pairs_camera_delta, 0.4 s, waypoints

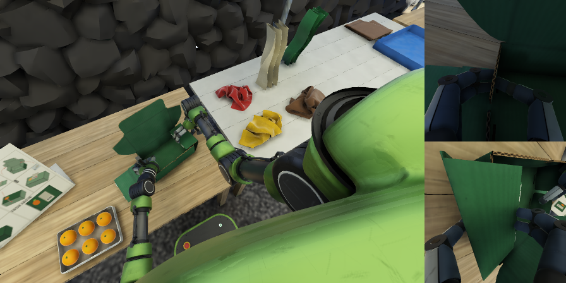R -162 -10 946, -49 72 49, -55 18 -82, 71, tips 0 -49 145, 12 40 135, -12 38 134. L -357 104 897, -58 -21 79, 71 -59 37, 0, tips 0 5 127, 12 -8 131, -12 -9 130. Base. Head -29 60. Camera 1670, 0 -50 -87

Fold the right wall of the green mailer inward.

R: position x=+3 y=+6 z=+16 rotation rx=+0.0 ry=+0.4 rz=-0.2 grip=-15 thumb thumb_x=+0 thumb_y=+15 thumb_z=+0 index index_x=+0 index_y=-17 index_z=-3 middle middle_x=+0 middle_y=-15 middle_z=-2 | L: position x=+1 y=+2 z=+2 rotation rx=-0.2 ry=+0.4 rz=-0.3 thumb thumb_x=+0 thumb_y=-15 thumb_z=-11 index index_x=+0 index_y=+12 index_z=-6 middle middle_x=+0 middle_y=+19 middle_z=-16 | base forward=+0 left=+0 turn_left=+0.0
